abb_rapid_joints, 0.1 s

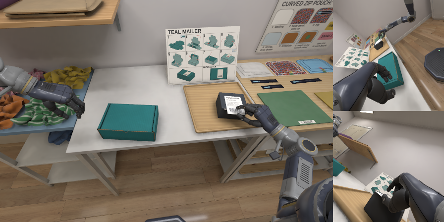R joints 84 24 -46 74 115 -73 -92, 496 -373 914, 74 46 -49, 41 26 87, 1, tips 22 39 120, 15 68 125, 7 43 74, -10 40 66, -21 39 59. L joints 53 70 -53 71 98 -105 -69, 490 280 997, 1 -7 -100, -4 100 -7, 28, tips 15 -25 124, 23 -68 126, 6 -68 126, -10 -40 66, -21 -39 60. Torso joints 553. Base. Head -7 49. Camera 104 -8 1412, 66 -8 -75, -12 -99 0
T_ROB_R: MoveAbsJ [84.4,23.8,-45.8,73.5,114.7,-73.0,-91.7], vmax, fine, tool0;
T_ROB_R: g_MoveTo 1.4;
T_ROB_R: Set_thumb [22.4,39.4,120.1];
T_ROB_R: Set_index [14.9,68.0,125.2];
T_ROB_R: Set_middle [6.6,43.4,74.3];
T_ROB_R: Set_ring [-9.8,40.1,65.8];
T_ROB_R: Set_little [-21.3,39.2,59.3];
T_ROB_L: MoveAbsJ [52.6,69.8,-52.8,70.9,97.9,-104.8,-68.9], vmax, fine, tool0;
T_ROB_L: g_MoveTo 28.0;
T_ROB_L: Set_thumb [14.9,-25.3,124.4];
T_ROB_L: Set_index [23.4,-68.1,125.7];
T_ROB_L: Set_middle [6.1,-68.4,125.7];
T_ROB_L: Set_ring [-9.9,-40.0,66.0];
T_ROB_L: Set_little [-21.3,-38.8,59.7];
Set_torso [552.5];
Set_base [0.0,0.0,0.0];
Set_head [-6.9,48.6];

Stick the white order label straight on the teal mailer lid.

T_ROB_R: MoveAbsJ [82.5,24.4,-46.0,71.5,115.0,-71.6,-93.1], vmax, fine, tool0;
T_ROB_R: g_MoveTo 32.3;
T_ROB_R: Set_thumb [11.4,7.3,125.1];
T_ROB_R: Set_index [14.7,68.6,124.9];
T_ROB_R: Set_middle [6.5,43.4,74.4];
T_ROB_R: Set_ring [-9.9,40.2,66.2];
T_ROB_R: Set_little [-21.1,39.2,59.7];
T_ROB_L: MoveAbsJ [52.2,70.0,-52.9,70.2,97.8,-104.7,-69.1], vmax, fine, tool0;
T_ROB_L: g_MoveTo 27.9;
T_ROB_L: Set_thumb [15.0,-25.1,124.4];
T_ROB_L: Set_index [23.3,-68.2,125.7];
T_ROB_L: Set_middle [6.0,-68.5,125.7];
T_ROB_L: Set_ring [-10.2,-40.2,65.8];
T_ROB_L: Set_little [-20.6,-38.9,59.8];
Set_base [0.2,0.0,0.0];
Set_head [-6.7,48.6];
